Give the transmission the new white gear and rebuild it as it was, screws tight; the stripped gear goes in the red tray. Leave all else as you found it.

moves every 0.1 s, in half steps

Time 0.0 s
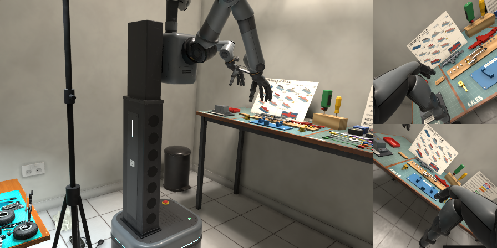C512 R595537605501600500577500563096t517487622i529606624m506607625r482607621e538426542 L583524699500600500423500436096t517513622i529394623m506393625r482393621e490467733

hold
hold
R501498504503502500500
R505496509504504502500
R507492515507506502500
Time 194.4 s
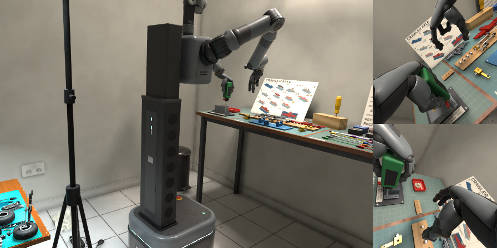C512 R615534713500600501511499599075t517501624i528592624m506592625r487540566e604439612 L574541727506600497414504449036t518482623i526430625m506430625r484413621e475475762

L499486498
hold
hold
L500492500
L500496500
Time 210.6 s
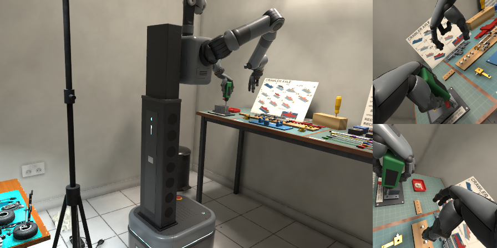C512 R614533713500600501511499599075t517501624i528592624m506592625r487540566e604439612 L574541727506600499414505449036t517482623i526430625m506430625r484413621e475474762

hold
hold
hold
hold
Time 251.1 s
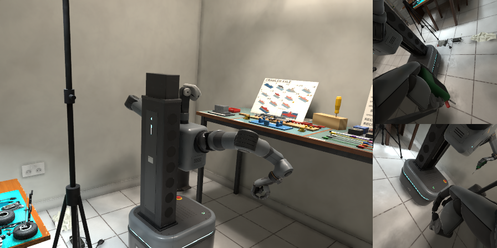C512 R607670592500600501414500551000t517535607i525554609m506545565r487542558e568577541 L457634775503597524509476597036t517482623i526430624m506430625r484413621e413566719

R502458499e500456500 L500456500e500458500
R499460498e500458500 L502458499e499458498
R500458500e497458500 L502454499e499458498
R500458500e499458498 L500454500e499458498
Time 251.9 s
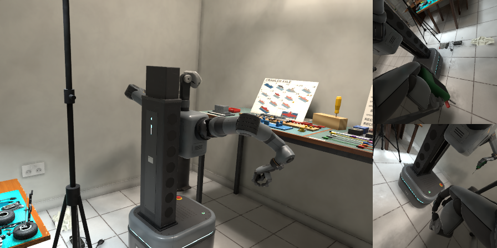C512 R607651592500600501414500551000t517535607i525554609m506545565r487542558e568559541 L457616775503597524509475597036t517482623i526430624m506430625r484413621e413548720

R502456499e500456500 L499452498e499456498
R502454499e497456500 L499452498e500456497
R499458498e497458500 L500456500e500460497
R499466498e500462500 L502464499e500464500
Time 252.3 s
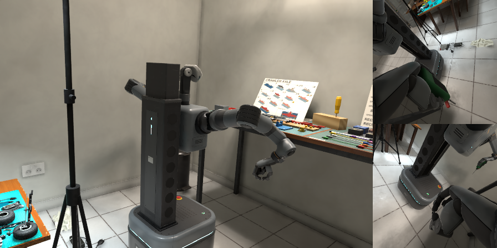C512 R607642592500600501414500551000t517535607i525554609m506545565r487542558e568550541 L457606775503597524509475597036t517482623i526430624m506430625r484413621e413539719

R500464500e500464500 L502462499e500462500
R501464502e500462500 L500462500e499462498
R500462500e500462500 L500460500e499462498
R500462500e500462500 L500460500e499462498
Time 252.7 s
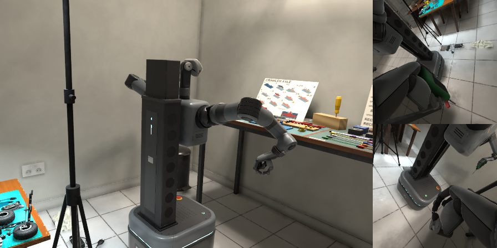C512 R607634592500600501414500551000t517535607i525554609m506545565r487542558e568542542 L457599775503597524509475597036t517482623i526430624m506430625r484413621e413531719

R500462500e500462500 L500458500e499462498
R500464500e500462500 L499460498e499462498
R500460500e499462498 L500458497e499460498
R500458500e500458500 L502458499e499458498
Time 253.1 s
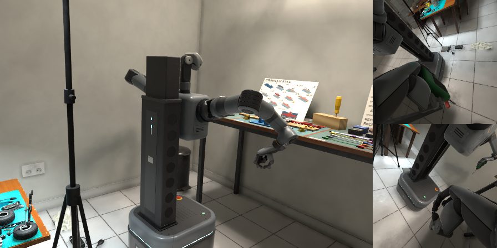C512 R607626592500600501414500551000t517535607i525554609m506545565r487542558e568534541 L457590775503597524509476597036t517482623i526430624m506430625r484413621e413523719

R500460500e500458500 L500456500e500458500
R500460500e500458500 L500456500e499458498
R502462499e501458502 L500460500e499458498
R500468497e504458502 L499466498e500460500
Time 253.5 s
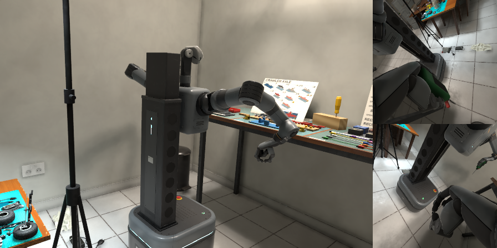C512 R607618592500600501414500551000t517535607i525554609m506545565r487542558e568525542 L457582775503597524509475597036t517482623i526430624m506430625r484413621e413514720

R500474500e507464502 L500472500e498464501
R500480500e503474500 L502478499e500474500
R500488500e500486500 L502486499e500486500
hold
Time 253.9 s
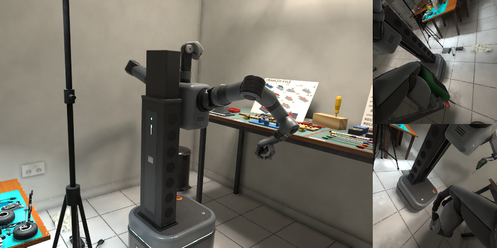C512 R607614592500600501414500551000t517535607i525554609m506545565r487542558e569519542 L457579775503597524509476597036t517482623i526430624m506430625r484413621e413508720

L500494500
hold
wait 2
R502494499 L499492498
R502486499e499486498 L499484498e499486498
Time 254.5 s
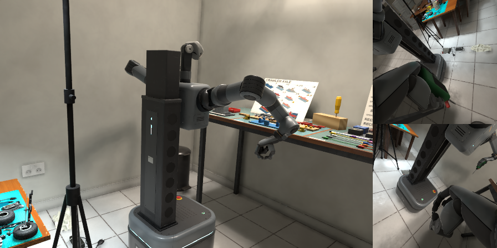C512 R607614592500600501414500551000t517535607i525554609m506545565r487542558e569519542 L457578775503597524509476597036t517482623i526430624m506430625r484413621e413508720

R500476500e500474500 L500474500e500474500
R500468500e501464502 L500466500e500464500
R499460498e498460501 L500458500e499462498
R500452500e493458498 L502448499e499458496
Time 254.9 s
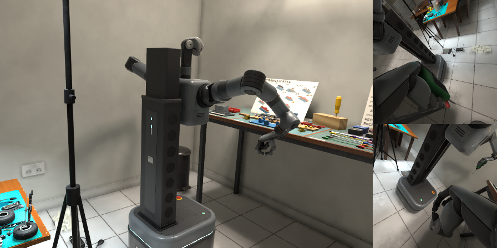C512 R607607592500600501414500551000t517535607i525554609m506545565r487542558e569512542 L457571775503597524509476597036t517482623i526430624m506430625r484413621e413502720

R500452500e493462498 L502448499e499460496
R500458500e496464498 L499454498e499462498
R500460500e499460498 L500458500e499462498
R500460500e500460500 L500458500e499460498
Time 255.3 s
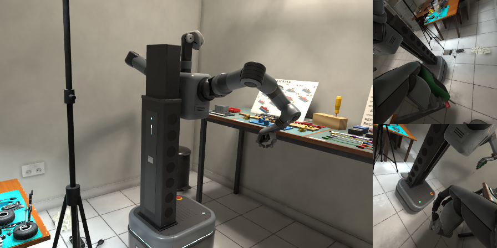C512 R607599592500600501414500551000t517535607i525554609m506545565r487542558e568504541 L457563775503597524509475597036t517482623i526430624m506430625r484413621e413493719

R499462498e500460500 L500460500e499460498
R500460500e500460500 L499458498e499460498
R500460500e500460500 L500458497e499460498
R500462500e500460500 L502458499e499460498
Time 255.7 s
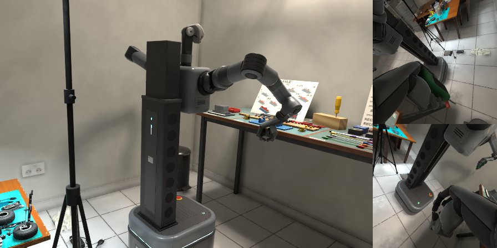C512 R607589592500600501414500551000t517535607i525554609m506545565r487542558e568495541 L457553775503597524509476597036t517482623i526430624m506430625r484413621e413485719

R502464499e500460500 L500460500e500460500
R502460499e499460498 L500456500e499460498
R500458500e500458500 L500456500e499458498
R499458498e497456500 L499456498e499458498
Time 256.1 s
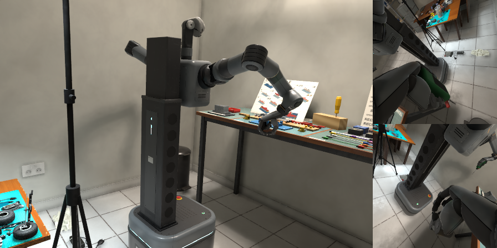C512 R607580592500600501414500551000t517535607i525554609m506545565r487542558e568487541 L457544775503597524509475597036t517482623i526430624m506430625r484413621e413476720

R499460498e500458500 L499458498e499458498
R500458500e500458500 L502456499e500458500
R500458500e500458500 L502456499e500458500
R500460500e500458500 L500456500e500458500
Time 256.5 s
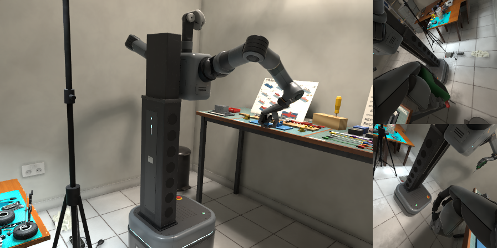C512 R607571592500600501414500551000t517535607i525554609m506545565r487542558e568478541 L457536775503597524509476597036t517482623i526430624m506430625r484413621e413467720

R502458499e500458500 L500456500e499458498
R502460499e500458500 L500458500e500458500
R500460500e500458500 L502456499e499458498
R500460500t500503498e500458500 L500456497e499458498
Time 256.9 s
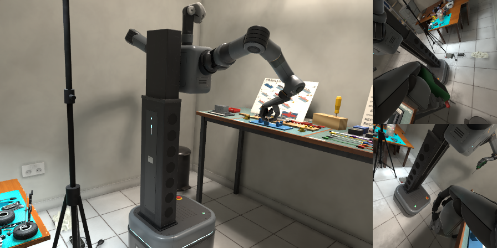C512 R607563592500600501414500551000t517535607i525554609m506545565r487542558e568469541 L457527775503597524509476597036t517482623i526430624m506430625r484413621e413458720

R500458500e500456500 L499456498e499458498
R499462498e501456502 L499460498e500458500
R499470498e505458503 L500468500e501458502
R500480500e504472502 L502478499e501470502
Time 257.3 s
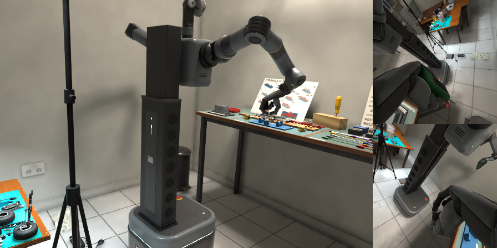C512 R606555592500600501414500551000t517535607i525553609m506545565r487542558e569460542 L457519775503597524509476597036t517482623i526430624m506430625r484413621e413449720

R502490499e503488500 L502488499
hold
hold
hold
R500498500
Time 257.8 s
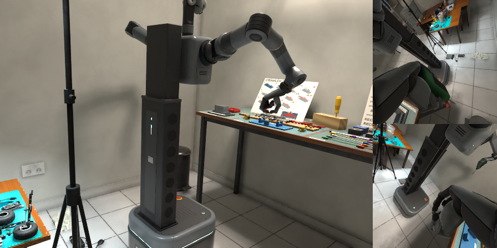C512 R607554592500600501414500551000t517535607i525553609m506545565r487542558e569458542 L457518775503597524509476597036t517482623i526430624m506430625r484413621e413447720

R500498500500502500500 L500496500
R505498516500510500500 L503496500500508500500
R513496538500520500500 L507496502500520500500
R522492567500534500500 L512496506498534501500
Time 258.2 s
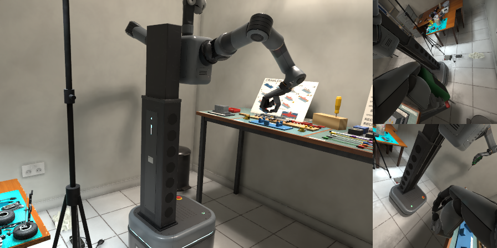C512 R608553597500600501420500559000t517535607i525553609m506545565r487542558e570458542 L458518775505597524518476595036t517482623i526430624m506430625r484413621e413447721

R530490589500546500500 L516496507498544501500
R532488600500552500500 L517494509498550501500
R531488603502552499500 L517494509498552501500
R530486602502552499500 L516494507500552503500
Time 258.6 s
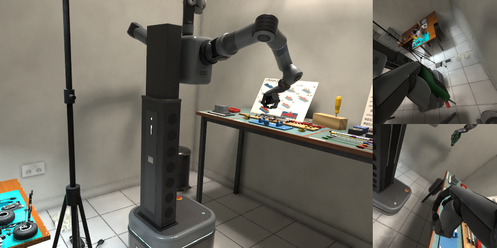C512 R616551619500600500447500585000t516535607i525553609m506545565r487542558e577458546 L462517777513597519552477582036t517482623i526430624m506430625r484413621e415448725

R532488600502554499500 L517494509500552503500e507510518
R533488602502554499500 L517494509500552503500e507512518
R533488602502554499500 L519496508497550502500
R530490599502552499500 L519496508498550501500
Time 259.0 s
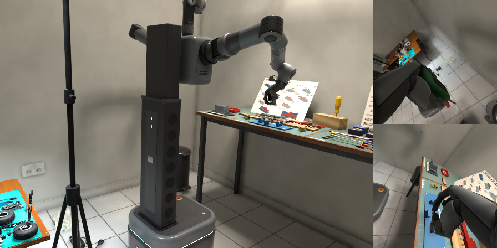C512 R623548640500600500484500599000t516535607i525553609m506545565r487542558e585458552 L466517779517598512580479557036t517482623i526430624m506430625r484413621e417450728

R526490597502552499500 L519496508500550503500
R516492590502550499500 L521494507500546503500
R504492582503546498500 L519494505500544503500
R493496575503542498500 L519494505500542503500
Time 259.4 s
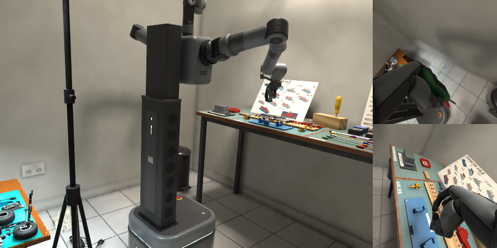C512 R626547658500600500518500598000t516535607i525553609m506545565r487542558e593459559 L470516780518598506595481526036t517482623i526430624m506430625r484413621e418450731

R483498572502542499500 L519496505500540503500
R477500570502542499500 L521496504501540502500
R469500573502546499500 L524496504501544502500
R463502578502550499500 L528494503500548503500
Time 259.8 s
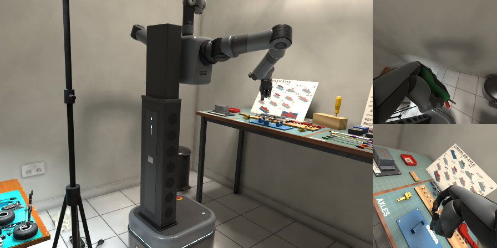C512 R622547672500600499544501590000t516535607i525553609m506545565r487542558e601463567 L474516781518598501598482499036t517482623i526430624m506430625r484413621e419450732

R458502582502552499500 L534494504500550503500
R458502582502554499500 L538494503502552503500
R455504582505552503500 L543494499504552505500
R450508578510548512500e529536600 L549494497505552503500
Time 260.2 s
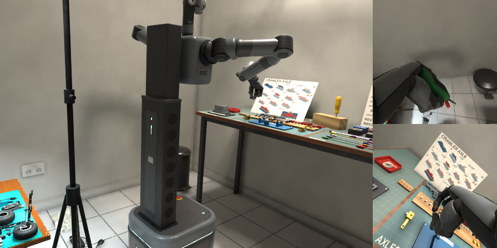C512 R613548690499600501575500566000t516535607i525553609m506545565r487542558e612472587 L482515781514599496591486462036t517482623i526430624m506430625r484413621e421451734

R450512566519540523500e515532570 L552494494505550503500
R451516554527528530500e505534532 L552494494505550503500e505506509
R453520540533518535500e501540502 L552492494505552503500e512508516
R457520532537512537500e497544480 L553492493507552505500
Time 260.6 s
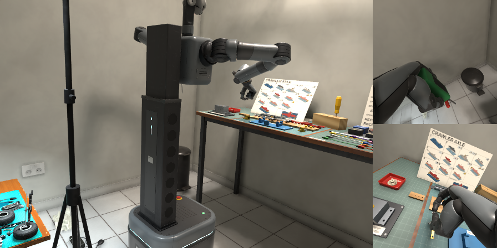C512 R600552704478595524587508548000t516535607i525553609m506545565r487542558e614480596 L494514780509600495567491426036t517482623i526430624m506430625r484413621e423452737

R458520528537510537500e494548477 L555492495507550505500
R457522529537508537500e491558476 L552496494504550505500
R455522531540508537500e487566477 L553496493504552505500
R455522531540510537500 L554496490505552503500
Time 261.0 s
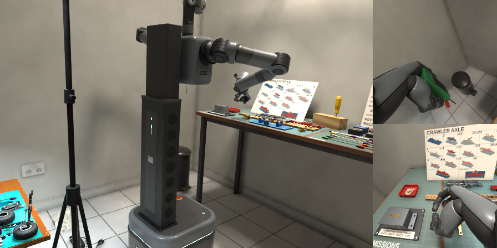C512 R590556712457575550587519546000t516535607i525553609m506545565r487542558e612492592 L506514779503600497535496406036t517482623i526430624m506430625r484413621e425453740

R454526532537508537500 L554496488504550502500
R455530533535508534500 L553498483504550502500
R459536532526506526500 L557502478504552502500
R467540529514504514500 L560504473504552502500
